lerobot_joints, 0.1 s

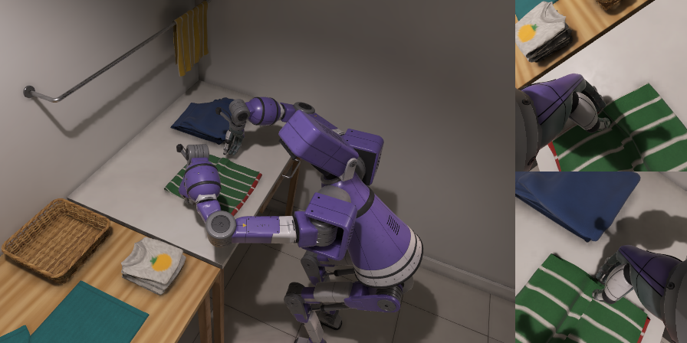R joints 121 35 -71 88 76 -105 139, 607 -139 883, 12 53 -84, 8 -85 -53, 24, tips 15 28 124, 21 66 125, 4 66 125, -13 67 122. L joints 122 33 -71 85 75 -105 138, 615 131 882, 11 -53 -84, -7 -85 52, 23, tips 15 -28 124, 21 -66 125, 4 -66 125, -13 -67 122. Torso joints 266. Base. Camera -20 1036 2032, 27 -67 -69, -90 -42 5
{"right_j1.pos": 121.4, "right_j2.pos": 35.4, "right_j3.pos": -70.8, "right_j4.pos": 87.7, "right_j5.pos": 75.6, "right_j6.pos": -104.6, "right_j7.pos": 138.8, "right_grip.pos": 24, "right_thumb_x.pos": 14.8, "right_thumb_y.pos": 27.6, "right_thumb_z.pos": 124.4, "right_index_x.pos": 21.1, "right_index_y.pos": 66.1, "right_index_z.pos": 125.4, "right_middle_x.pos": 3.9, "right_middle_y.pos": 66.0, "right_middle_z.pos": 125.2, "right_ring_x.pos": -12.5, "right_ring_y.pos": 66.8, "right_ring_z.pos": 121.8, "left_j1.pos": 121.9, "left_j2.pos": 33.1, "left_j3.pos": -71.3, "left_j4.pos": 84.6, "left_j5.pos": 75.3, "left_j6.pos": -104.6, "left_j7.pos": 138.1, "left_grip.pos": 24, "left_thumb_x.pos": 14.6, "left_thumb_y.pos": -27.7, "left_thumb_z.pos": 124.1, "left_index_x.pos": 20.8, "left_index_y.pos": -66.0, "left_index_z.pos": 125.4, "left_middle_x.pos": 4.1, "left_middle_y.pos": -66.1, "left_middle_z.pos": 125.4, "left_ring_x.pos": -12.5, "left_ring_y.pos": -66.8, "left_ring_z.pos": 121.8, "t1.pos": 266.0, "forward.pos": 0.0, "left.pos": 0.0, "turn_left.pos": 0.0}

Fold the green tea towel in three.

{"right_j1.pos": 121.4, "right_j2.pos": 35.4, "right_j3.pos": -70.8, "right_j4.pos": 87.7, "right_j5.pos": 75.6, "right_j6.pos": -104.7, "right_j7.pos": 138.7, "right_grip.pos": 25, "right_thumb_x.pos": 14.9, "right_thumb_y.pos": 27.0, "right_thumb_z.pos": 124.4, "right_index_x.pos": 21.1, "right_index_y.pos": 65.3, "right_index_z.pos": 125.4, "right_middle_x.pos": 3.9, "right_middle_y.pos": 66.1, "right_middle_z.pos": 125.2, "right_ring_x.pos": -12.5, "right_ring_y.pos": 66.3, "right_ring_z.pos": 121.7, "left_j1.pos": 122.0, "left_j2.pos": 33.1, "left_j3.pos": -71.4, "left_j4.pos": 84.6, "left_j5.pos": 75.4, "left_j6.pos": -104.6, "left_j7.pos": 138.1, "left_grip.pos": 25, "left_thumb_x.pos": 14.7, "left_thumb_y.pos": -27.1, "left_thumb_z.pos": 124.2, "left_index_x.pos": 20.7, "left_index_y.pos": -65.7, "left_index_z.pos": 125.3, "left_middle_x.pos": 4.1, "left_middle_y.pos": -66.2, "left_middle_z.pos": 125.3, "left_ring_x.pos": -12.5, "left_ring_y.pos": -66.9, "left_ring_z.pos": 121.8, "t1.pos": 266.0, "forward.pos": 0.0, "left.pos": 0.0, "turn_left.pos": 0.0}
